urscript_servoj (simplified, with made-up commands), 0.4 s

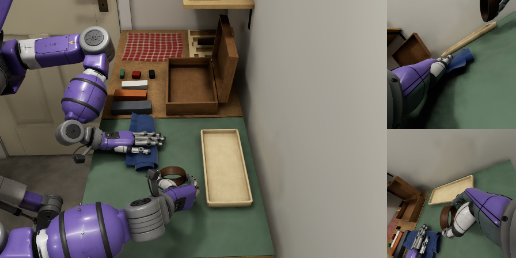R joints 119 54 -83 72 -44 57 -150, 630 -181 938, -26 89 -38, 93 12 -36, 65, tips 15 10 124, 21 89 126, 4 91 125, -13 85 122. L joints 134 12 -118 122 35 -101 133, 513 3 811, 39 5 -92, -89 -25 -39, 30, tips 55 -104 74, 27 -143 97, 5 -154 101, -17 -145 98. Torso joints 283. Base. Camera 649 -789 1634, 4 75 -66, 100 -4 2
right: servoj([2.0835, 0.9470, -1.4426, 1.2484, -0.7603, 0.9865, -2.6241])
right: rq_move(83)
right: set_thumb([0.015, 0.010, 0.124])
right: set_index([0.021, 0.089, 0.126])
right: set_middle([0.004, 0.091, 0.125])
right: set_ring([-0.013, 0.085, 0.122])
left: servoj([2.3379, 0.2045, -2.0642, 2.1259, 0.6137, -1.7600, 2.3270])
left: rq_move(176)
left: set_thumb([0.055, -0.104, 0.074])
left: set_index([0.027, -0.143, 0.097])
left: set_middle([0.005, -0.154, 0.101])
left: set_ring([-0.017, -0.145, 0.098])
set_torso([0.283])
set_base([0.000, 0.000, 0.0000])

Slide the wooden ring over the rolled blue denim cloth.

right: servoj([2.0835, 0.9454, -1.4427, 1.2461, -0.7602, 0.9873, -2.6244])
right: rq_move(122)
right: set_thumb([0.015, 0.026, 0.123])
right: set_index([0.020, 0.080, 0.126])
right: set_middle([0.004, 0.085, 0.125])
left: servoj([2.3409, 0.2268, -2.0689, 2.1094, 0.6039, -1.7139, 2.2975])
left: rq_move(174)
left: set_thumb([0.056, -0.103, 0.075])
left: set_middle([0.005, -0.155, 0.101])
set_base([0.000, 0.000, 0.0001])
